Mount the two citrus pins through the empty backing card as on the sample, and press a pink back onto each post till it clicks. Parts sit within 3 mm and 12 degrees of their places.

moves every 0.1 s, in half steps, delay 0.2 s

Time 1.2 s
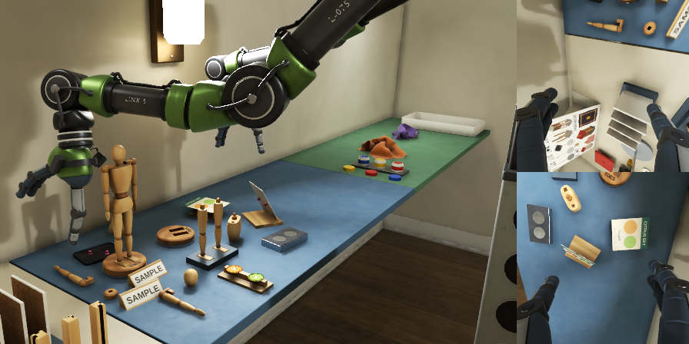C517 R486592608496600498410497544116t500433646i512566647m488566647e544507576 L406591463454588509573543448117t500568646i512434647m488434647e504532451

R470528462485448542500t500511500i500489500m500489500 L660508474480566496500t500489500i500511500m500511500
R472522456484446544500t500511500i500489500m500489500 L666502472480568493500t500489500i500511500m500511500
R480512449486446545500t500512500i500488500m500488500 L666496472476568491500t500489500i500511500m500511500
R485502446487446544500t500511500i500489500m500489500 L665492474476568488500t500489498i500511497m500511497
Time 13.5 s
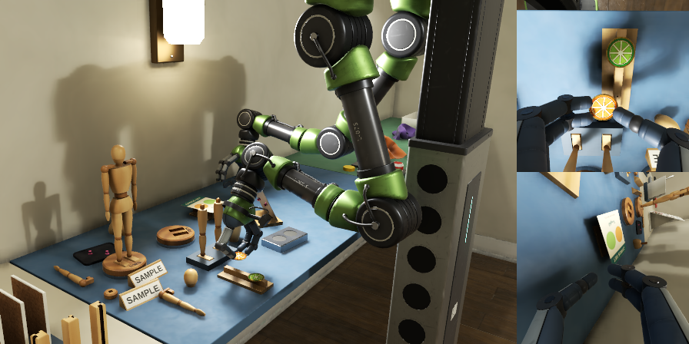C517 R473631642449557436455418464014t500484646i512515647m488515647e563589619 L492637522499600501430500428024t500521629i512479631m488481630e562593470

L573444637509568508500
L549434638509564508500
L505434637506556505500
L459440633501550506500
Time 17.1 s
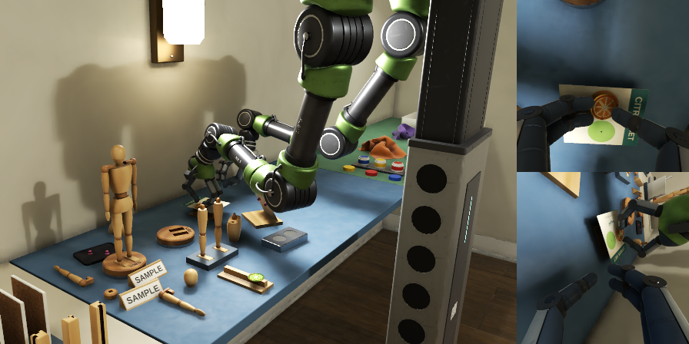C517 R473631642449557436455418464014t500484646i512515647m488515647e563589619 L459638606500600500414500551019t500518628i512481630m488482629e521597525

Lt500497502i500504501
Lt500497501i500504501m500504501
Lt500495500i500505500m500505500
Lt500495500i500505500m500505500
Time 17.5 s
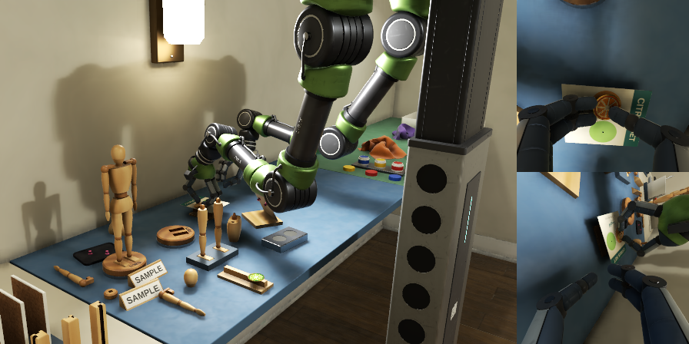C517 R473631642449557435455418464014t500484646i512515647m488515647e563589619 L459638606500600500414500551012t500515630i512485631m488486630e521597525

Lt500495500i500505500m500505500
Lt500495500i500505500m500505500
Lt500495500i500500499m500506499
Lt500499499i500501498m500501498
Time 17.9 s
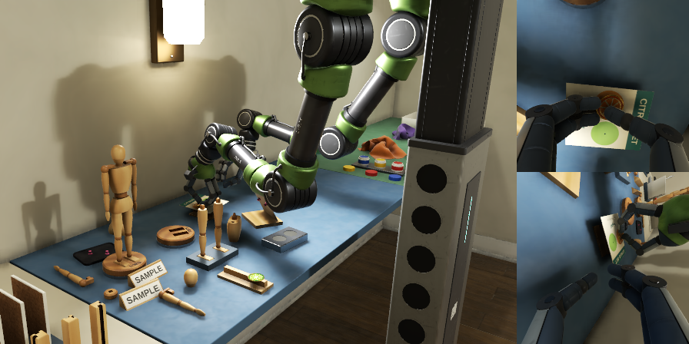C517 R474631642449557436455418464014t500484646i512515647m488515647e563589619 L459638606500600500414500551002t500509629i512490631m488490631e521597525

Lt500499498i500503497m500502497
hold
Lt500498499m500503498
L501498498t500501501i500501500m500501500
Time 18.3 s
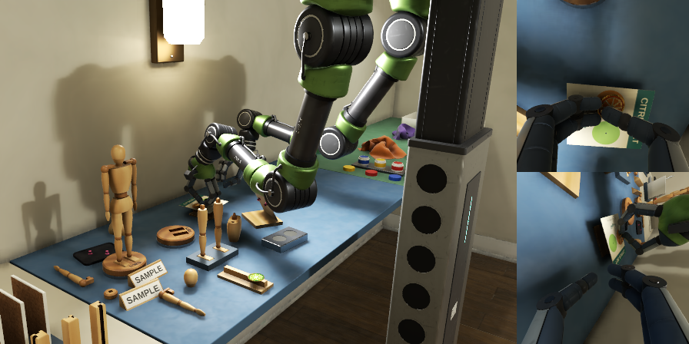C517 R473631642449557435455418464014t500484646i512515647m488515647e563589619 L459638606500600500414500551000t500507627i512491630m488491630e521597525

L501496498t500510503i500492501m500492501
L501494498t500518503i500486501m500483501
L501492498t500521502i500481500m500484500
L501488498t500517500i500485500m500485500
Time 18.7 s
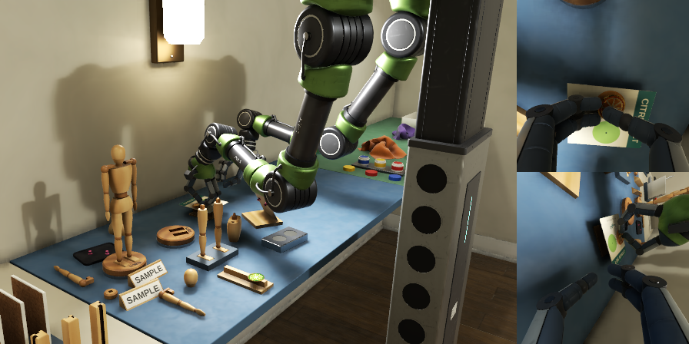C517 R473631642449557436455418464014t500484646i512515647m488515647e563589619 L459638606500600500414500551012t500515630i512485631m488485631e521597525

L501486498
L501484498
L501482498t500501500
L501484498
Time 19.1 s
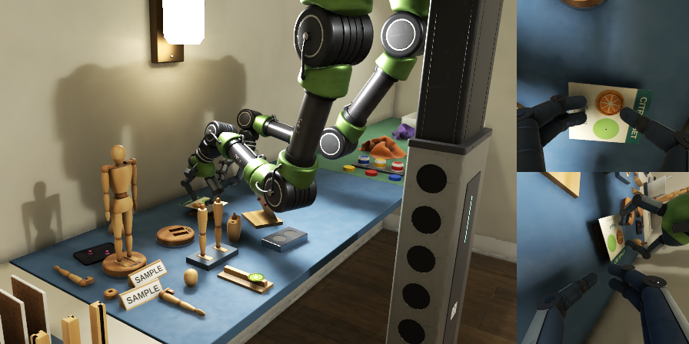C517 R473631642449557435455418464014t500484646i512515647m488515647e563589619 L459636606500600500414500551043t500531630i512471631m488471631e520597525

hold
hold
hold
hold
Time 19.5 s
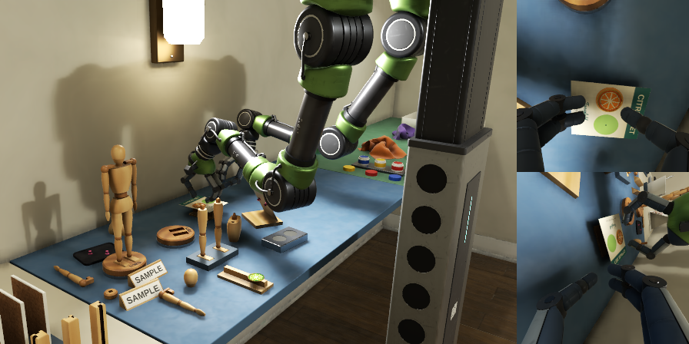C517 R473631642449557435455418464014t500484646i512515647m488515647e563589619 L459635606500600500414500551044t500531630i512470631m488471631e520597526

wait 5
L504476493499498502500
L507452482498494506500
L518428460494484513500
L531418435492474522500
L547416409490464528500
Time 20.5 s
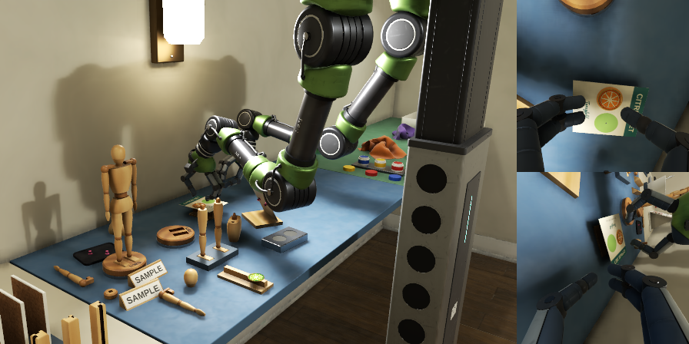C517 R473631642449557435455418464014t500484646i512515647m488515647e563589619 L459630604498600499413499550044t500531630i512470631m488471631e521597525

L558418390489460532500
L564426376490456534500
L568434369492456532500
L567442363494456532500
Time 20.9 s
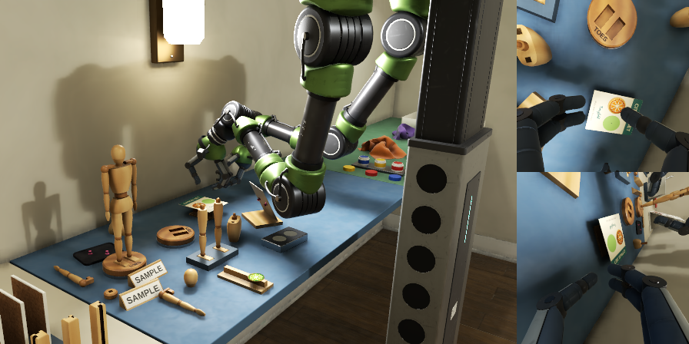C517 R474631642449557435455418464014t500484646i512515647m488515647e563589619 L466617590484598493407487533044t500531630i512470631m488471631e529600517

L565450359496456530500
L562460357498456527500
L559470354501454524500
L555482350503452518500
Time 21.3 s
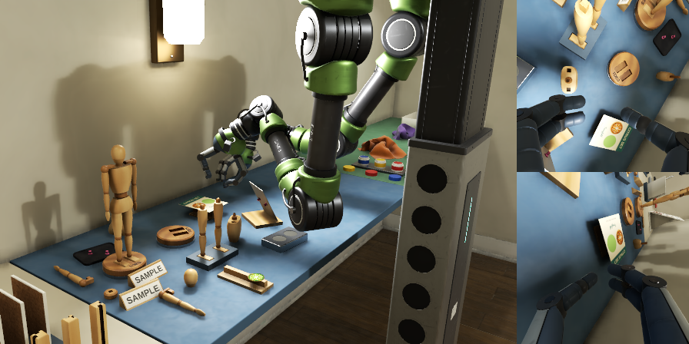C517 R474631642449557435455418464014t500484646i512515647m488515647e563589619 L476608568469594485405471510044t500531630i512470631m488471631e536602502

L547496347506448515500
L539520347509446508500
L533542351512442502500
L530566358516440493500
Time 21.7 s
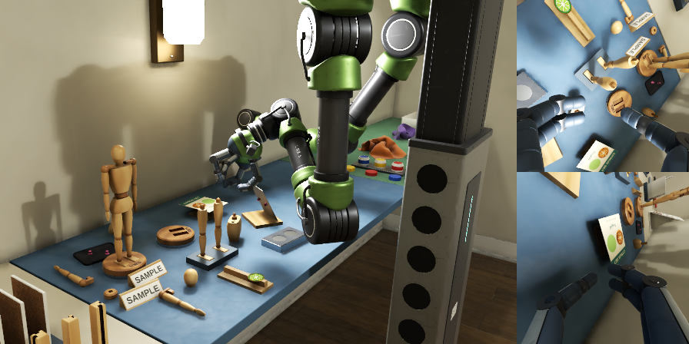C517 R474631642449557435455418464014t500484646i512515647m488515647e563589619 L484605545465591479409461484044t500531630i512470631m488471631e542600483

L529582368520438485500
L533594379525438476500
L538598389527440473500
L547590404532446474500
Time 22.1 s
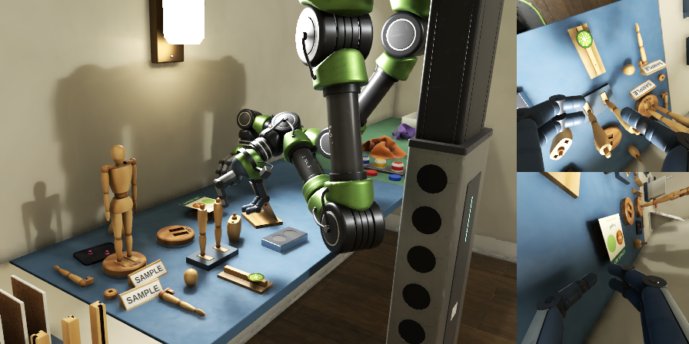C517 R473631642449557435455418464014t500484646i512515647m488515647e563589619 L489616522476594478418468452044t500531630i512470631m488471631e554594467

L552580419532452477500
L551562439531462482500
L544546453526470488500
L530526473518480494500
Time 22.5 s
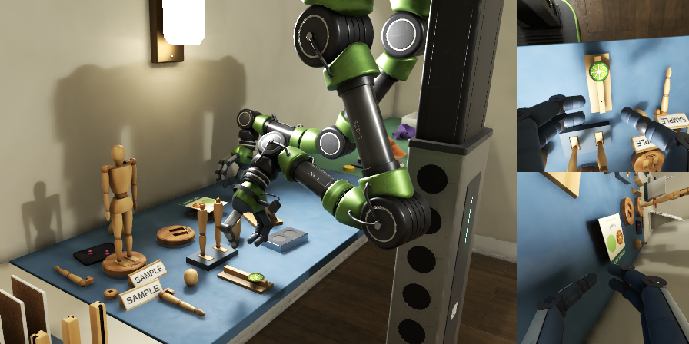C517 R473631642449557436455418464014t500484646i512515647m488515647e563589619 L496631507495599490434490426044t500531630i512470631m488471631e575587466

L516512487510490498500
hold
hold
hold
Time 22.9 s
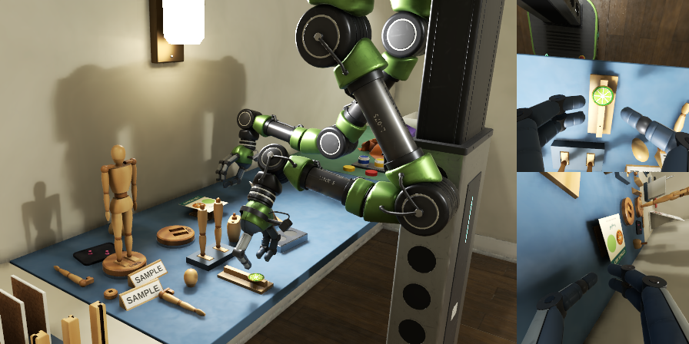C517 R474631642449557435455418464014t500484646i512515647m488515647e563589619 L501635503500600500442500418044t500531630i512470631m488471631e584583470

L501498498
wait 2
L504520498
L504540498
L504552498500502500500
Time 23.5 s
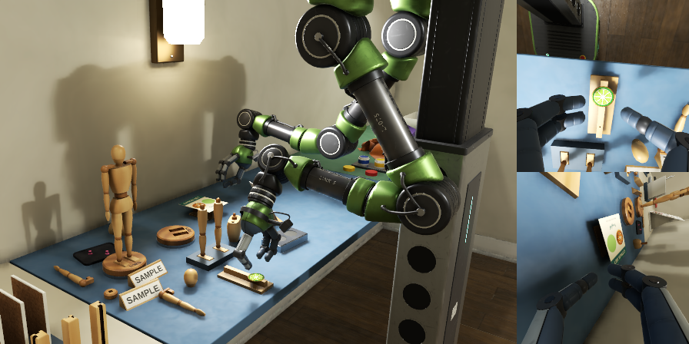C517 R473631642449557436455418464014t500484646i512515647m488515647e563589619 L501635503500600500442500418044t500531630i512470631m488471631e584583470

L503548500
L503532500
hold
hold
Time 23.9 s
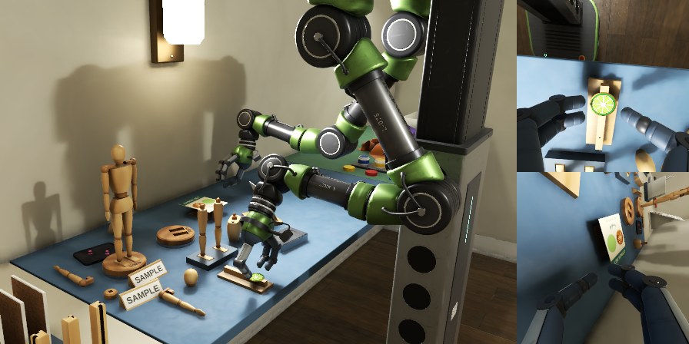C517 R473631642449557436455419464014t500484646i512515647m488515647e563589619 L502643502500600500442500419044t500531630i512470631m488471631e584583469

L501500498
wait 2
Lt500495500i500505500m500505500
hold
Lt500495500i500505500m500505500
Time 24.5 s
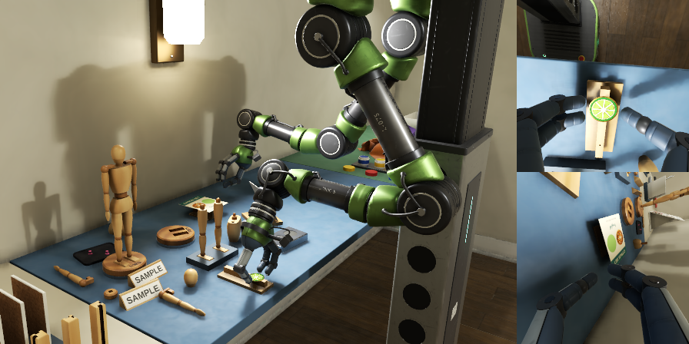C517 R473631642449557436455419464014t500484646i512515647m488515647e563589619 L502644502500600500441500419043t500531630i512470631m488471631e584583469

Lt500495500i500505500m500506500
Lt500495500i500505500m500505500
Lt500495500i500505500m500506500
Lt500499500i500505500m500501500
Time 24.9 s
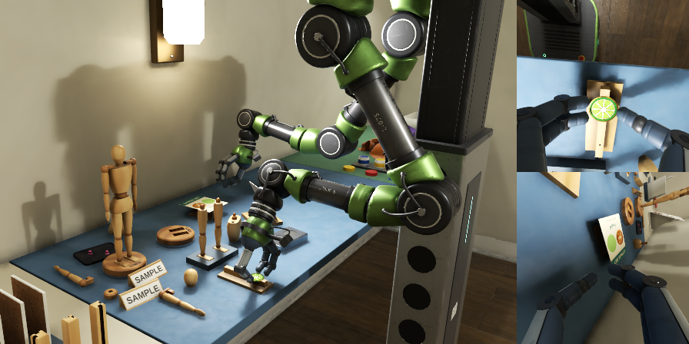C517 R473631642449557436455419464014t500484646i512515647m488515647e563589619 L502644502500600500441500419031t500524630i512477631m488477631e584583469

Lt500499499i500501499m500501499
Lt500498499i500501499m500501499
Lt500497499i500502499m500502499
Li500501500
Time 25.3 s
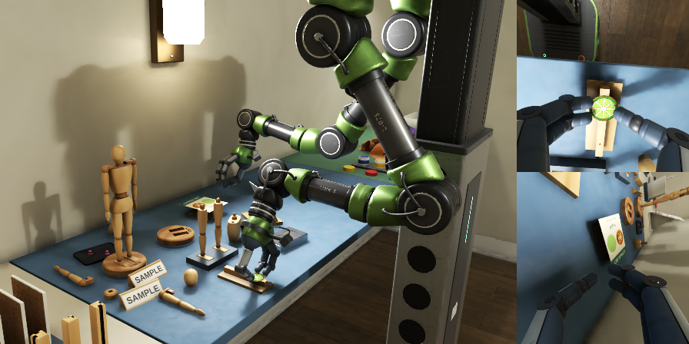C517 R474631642449557436455418464014t500484646i512515647m488515647e563589619 L502644503500600500441500419025t500521629i512480630m488480630e584583469

hold
Li500502499
Lm500502499
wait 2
L500494500
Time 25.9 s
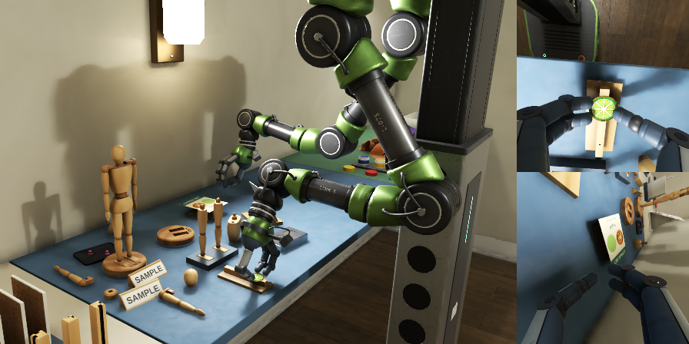C517 R473631642449557436455418464014t500484646i512515647m488515647e563589619 L502644502500600500441500419024t500521629i512480630m488480630e584583469

L500486500t500497499
L500474500
L500464503500502500500m500503499
L500462528501512498500
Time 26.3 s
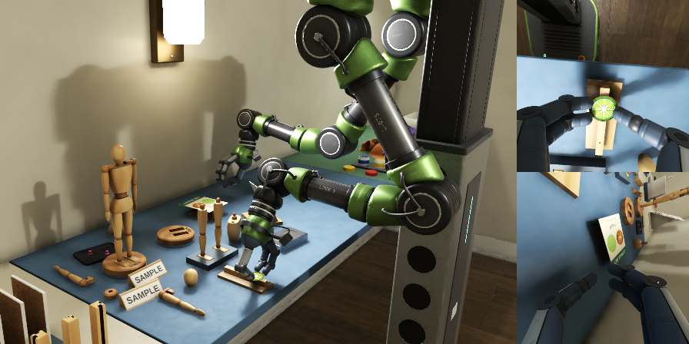C517 R473631642449557436455419464014t500484646i512515647m488515647e563589619 L501642503500600500441500419024t500521629i512480630m488480630e584583469

L498462561504524498500
L503468602505540497500
L513470631507552498500t500496498i500503499
L527466648508560496500
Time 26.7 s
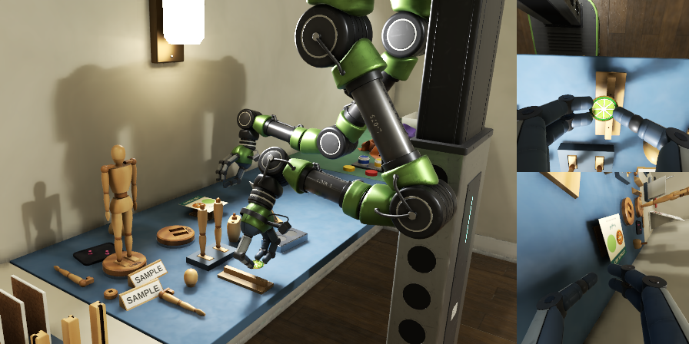C517 R474631642449557436455418464014t500484646i512515647m488515647e563589619 L501636510501600501433501426024t500521629i512480630m488480630e576585464

L538460654508564496500
L542450655508564499500
L538442651507562501500
L510438647506560502500
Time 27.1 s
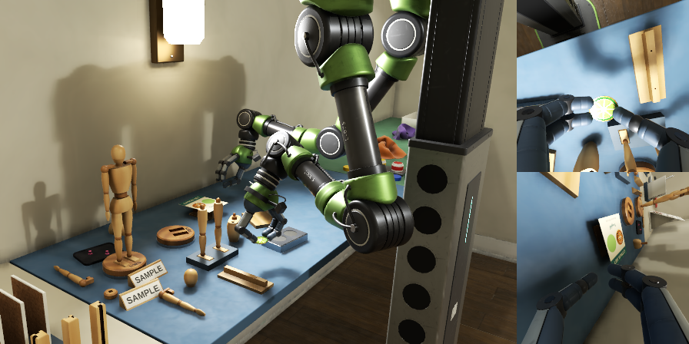C517 R473631642449557436455419464014t500484646i512515647m488515647e563589619 L506630535503600504412504452024t500521629i512480630m488480630e553593463

L476440641503556505500
L432452631501552508500
L401466618497546510500
L377482606495542512500
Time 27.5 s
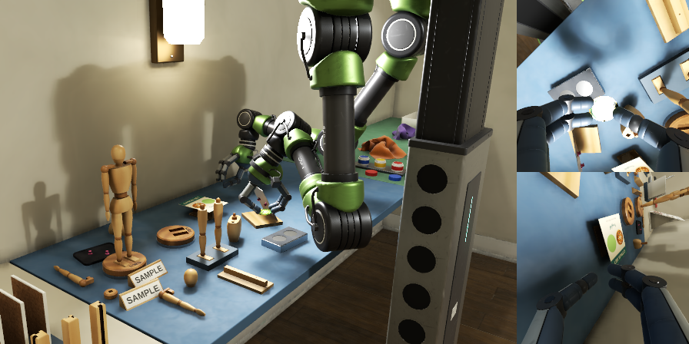C517 R473631642449557436455419464014t500484646i512515647m488515647e563589619 L504621558502600505402503483024t500521629i512480630m488480630e542600482

L369494601493540512500
L367508600491540511500
L372518604492540509500
L381526611493542505500
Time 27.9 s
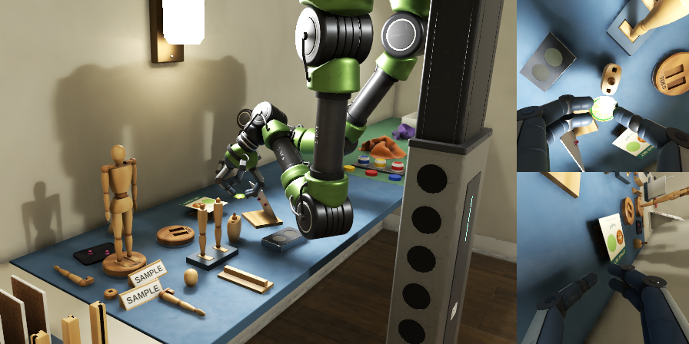C517 R473631642449557436455419464014t500484646i512515647m488515647e563589619 L484619575497600501400497507024t500521629i512480630m488480630e536602503

L394534620496544502500
L417540631498546499500
L441546636500546497500
L469548628504542495500
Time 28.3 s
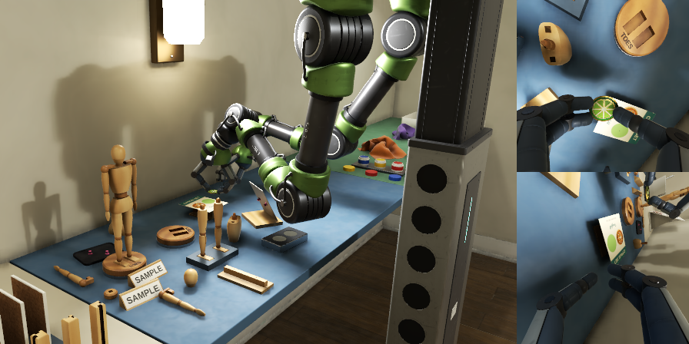C517 R473631642449557436455419464014t500484646i512515647m488515647e563589619 L466624595496600498405497531024t500521629i512480630m488480630e525599520

L492550613505536494500
L504550579505524494500
L510548547504514495500
L507536519
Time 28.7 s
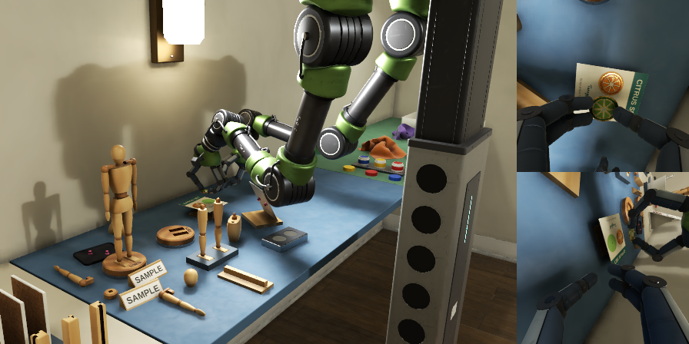C517 R473631642449557436455419464014t500484646i512515647m488515647e563589619 L462632614499600499413500550024t500521629i512480630m488480630e519594532

hold
hold
L501502498
hold
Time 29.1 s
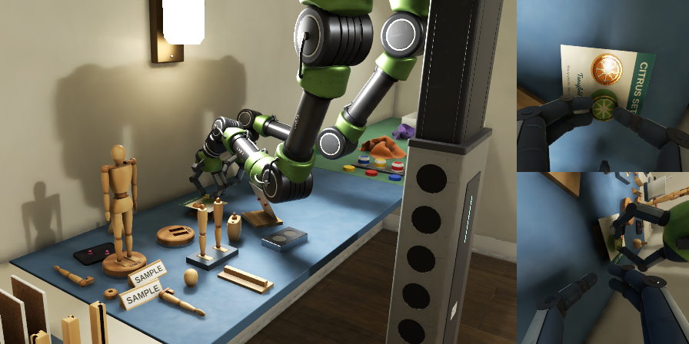C517 R474631642449557436455418464014t500484646i512515647m488515647e563589619 L463636617500600500415500552024t500521629i512480630m488480630e519594533

hold
hold
L501504498500506500500
L500510497500510500500
L500514497500510500500
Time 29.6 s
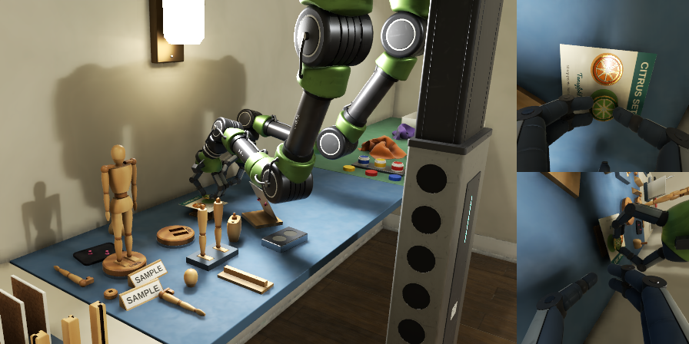C517 R474631642449557435455418464014t500484646i512515647m488515647e563589619 L463637617500600500415500552024t500521629i512480630m488480630e519594533

L500512497
hold
hold
L501500498
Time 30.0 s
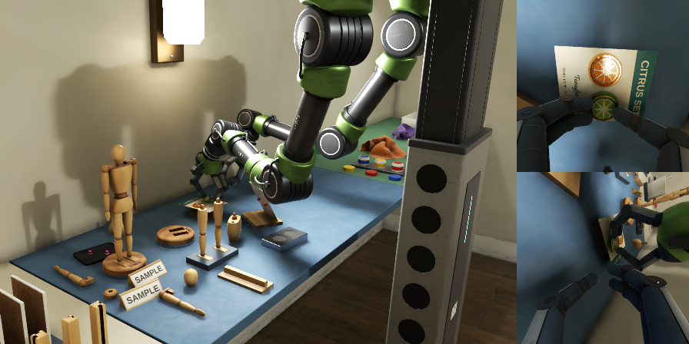C517 R473631642449557436455418464014t500484646i512515647m488515647e563589619 L463639617500600500417500556024t500521629i512480630m488480630e519594532

hold
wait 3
L501502498i500501500m500502500
L501504498t500497498m500501500
L501506498
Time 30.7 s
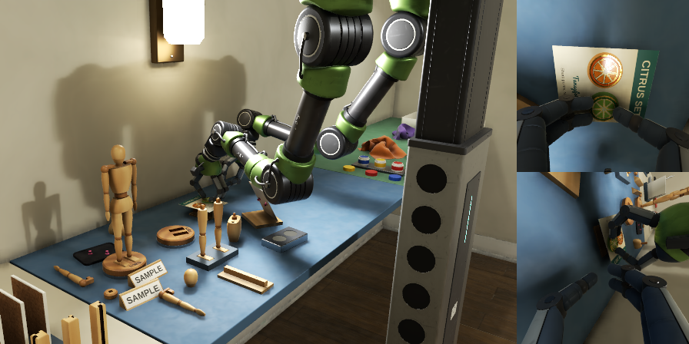C517 R474631642449557435455418464014t500484646i512515647m488515647e563589619 L463639617500600500417500556024t500521629i512480630m488480630e519594532

Lt500498499i500501500
Lt500499500
hold
Lm500501500
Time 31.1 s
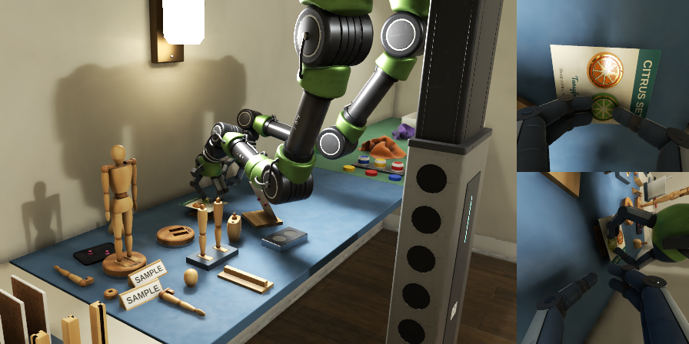C517 R474631642449557435455418464014t500484646i512515647m488515647e563589619 L463640617500600500417500556024t500520629i512480631m488480631e519594532

hold
R497500497499498502500 Li500501500
R490504494499494504500 L500496497t500500499i500500499m500500499
R481508492498490506500 L500494497t500502500i500498500m500498500
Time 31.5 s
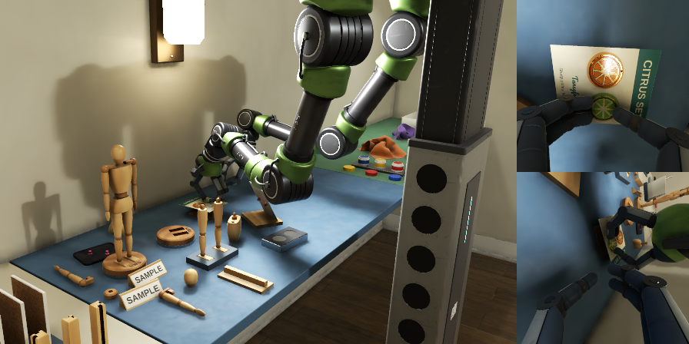C517 R473631642449557435455418464014t500484646i512515647m488515647e563589619 L463640617500600500417500556024t500521629i512480631m488480631e519594532

R473512488498486509500 L501492498t500503500i500497500m500497500
R467514486497484510500 L498482496500498500500t500503500i500496500m500496500
R463512485497482513500 L495466491500494500500
R462514484497482513500 L478456471497482500500t500502500i500499500
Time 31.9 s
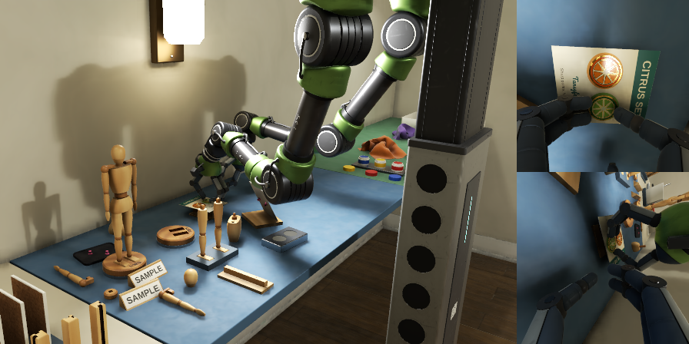C517 R470633641451554431461416462014t500484646i512515647m488515647e559587621 L463639617500600500417500556029t500523629i512477631m488478631e519594532

R466518482497482513500 L455458444495466503500
R473524483497486513500 L436468418492446504500
R480526483498488512500 L423478399491434505500
R487526487499492510500 L418482390492424506500t500500501
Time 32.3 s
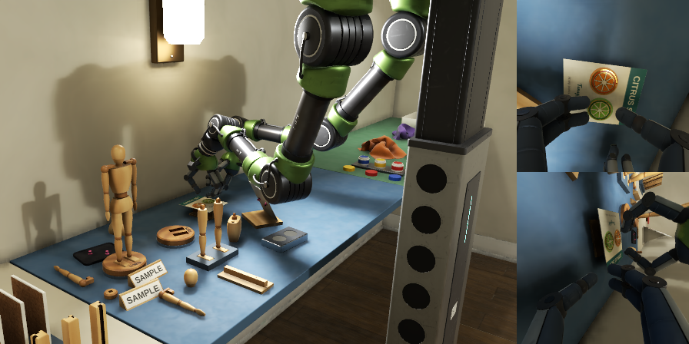C517 R464636638455548425471413461014t500484646i512515647m488515647e554582623 L457633610499600498410500543032t500525629i512476630m488476631e518594531

R493524489499492507500 L417486387494422508500
R498518490 L416486388494420510500
R499510494 L415488390494420510500
L414486391492420509500
